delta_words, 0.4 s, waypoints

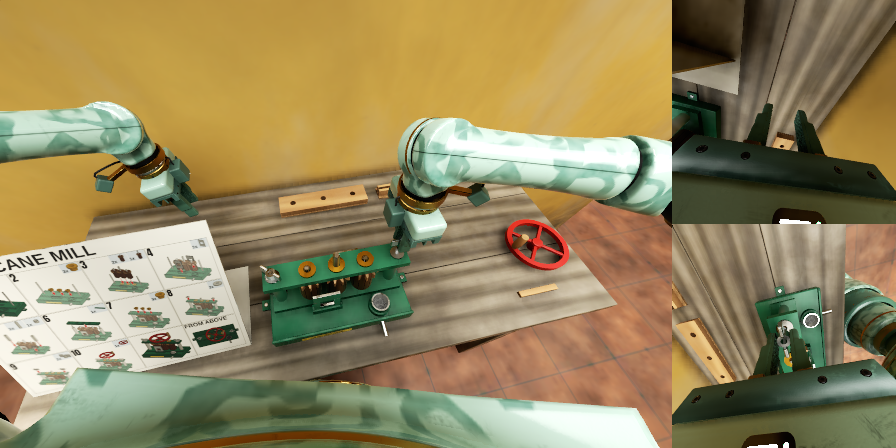R 124 422 253, 1 100 -1, 20 -1 -98, 17. L -332 468 378, 13 99 5, -30 0 95, 32. Base. Camera 620, 0 82 57, 100 0 0

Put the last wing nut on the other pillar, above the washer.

R down 7 near 1 tipaway 1 close 17 L right 0 tipaway 0 B500500500
